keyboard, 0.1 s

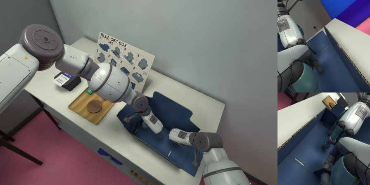R 265 856 307, 18 97 14, -81 7 58, 0, tips 24 45 132, 28 64 135, 8 56 74. L 132 860 360, 4 100 7, -84 0 53, 44, tips 20 -15 153, 20 -105 154, 9 -54 91. Camera 883, 5 80 60, 100 -7 0

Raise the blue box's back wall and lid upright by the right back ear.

L> a1 r15 z8 thumb 0 -1 0 index 0 1 0 middle 0 0 1
